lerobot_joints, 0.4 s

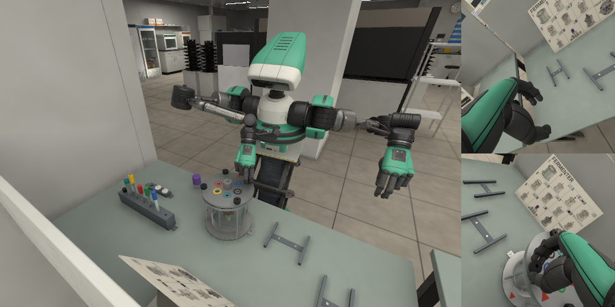R joints 120 32 -102 129 65 -74 88, 408 18 204, 1 0 -100, 96 27 1, 17, tips 13 30 124, 24 61 125, 6 61 124, -10 43 56, -22 42 51. L joints 118 122 -84 132 91 -76 11, 340 440 264, 0 0 -100, -100 -1 0, 46, tips 15 -16 124, 24 -77 125, 6 -77 125, -10 -40 66, -22 -39 60. Torso joints 212. Base. Camera 1019 253 703, -76 -40 -51, -46 89 -1
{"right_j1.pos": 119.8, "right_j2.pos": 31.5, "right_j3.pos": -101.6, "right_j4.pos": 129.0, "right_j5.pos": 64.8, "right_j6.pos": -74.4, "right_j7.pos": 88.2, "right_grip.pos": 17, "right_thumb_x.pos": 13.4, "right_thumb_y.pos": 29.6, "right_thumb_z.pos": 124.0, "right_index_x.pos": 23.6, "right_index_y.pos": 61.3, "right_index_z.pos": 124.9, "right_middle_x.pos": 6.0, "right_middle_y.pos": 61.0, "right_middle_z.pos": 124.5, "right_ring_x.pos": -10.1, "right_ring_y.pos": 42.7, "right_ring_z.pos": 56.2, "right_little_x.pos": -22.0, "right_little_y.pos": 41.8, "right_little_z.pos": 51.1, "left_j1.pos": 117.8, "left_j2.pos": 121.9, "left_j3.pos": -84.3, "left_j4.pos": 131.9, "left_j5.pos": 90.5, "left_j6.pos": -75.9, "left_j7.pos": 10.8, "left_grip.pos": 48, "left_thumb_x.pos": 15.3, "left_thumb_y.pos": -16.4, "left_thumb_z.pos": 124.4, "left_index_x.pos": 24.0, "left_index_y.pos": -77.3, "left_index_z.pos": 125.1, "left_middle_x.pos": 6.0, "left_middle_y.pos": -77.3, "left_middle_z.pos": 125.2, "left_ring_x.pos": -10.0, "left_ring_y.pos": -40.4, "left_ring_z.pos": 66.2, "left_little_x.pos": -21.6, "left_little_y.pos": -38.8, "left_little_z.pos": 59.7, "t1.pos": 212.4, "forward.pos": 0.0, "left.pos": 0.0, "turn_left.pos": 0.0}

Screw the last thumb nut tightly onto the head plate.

{"right_j1.pos": 119.4, "right_j2.pos": 35.6, "right_j3.pos": -102.0, "right_j4.pos": 129.4, "right_j5.pos": 64.5, "right_j6.pos": -73.3, "right_j7.pos": 84.6, "right_grip.pos": 20, "right_thumb_x.pos": 12.3, "right_thumb_y.pos": 27.6, "right_thumb_z.pos": 123.5, "right_index_x.pos": 23.5, "right_index_y.pos": 63.2, "right_index_z.pos": 124.4, "right_middle_x.pos": 6.1, "right_middle_y.pos": 62.4, "right_middle_z.pos": 124.5, "right_ring_x.pos": -10.3, "right_ring_y.pos": 43.0, "right_ring_z.pos": 56.1, "right_little_x.pos": -21.4, "right_little_y.pos": 41.0, "right_little_z.pos": 51.3, "left_j1.pos": 117.8, "left_j2.pos": 121.9, "left_j3.pos": -84.4, "left_j4.pos": 131.7, "left_j5.pos": 90.6, "left_j6.pos": -75.8, "left_j7.pos": 10.7, "left_grip.pos": 48, "left_thumb_x.pos": 15.2, "left_thumb_y.pos": -16.6, "left_thumb_z.pos": 124.4, "left_index_x.pos": 24.0, "left_index_y.pos": -76.8, "left_index_z.pos": 125.1, "left_middle_x.pos": 5.9, "left_middle_y.pos": -77.4, "left_middle_z.pos": 125.1, "left_ring_x.pos": -10.0, "left_ring_y.pos": -40.5, "left_ring_z.pos": 66.2, "left_little_x.pos": -21.4, "left_little_y.pos": -38.8, "left_little_z.pos": 59.7, "t1.pos": 212.4, "forward.pos": 0.1, "left.pos": 0.3, "turn_left.pos": 0.0}
